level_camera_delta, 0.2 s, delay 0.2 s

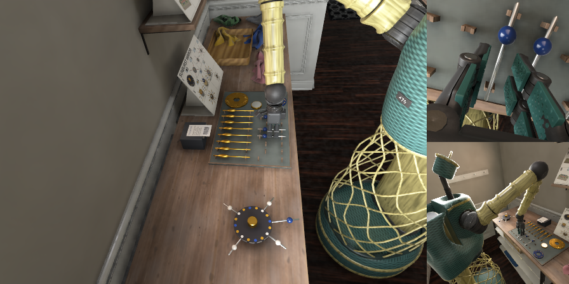R 165 909 868, 0 100 0, 16 0 99, 29. Camera 966, -9 73 67, 99 13 0

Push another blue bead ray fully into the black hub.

R500525501500500500500
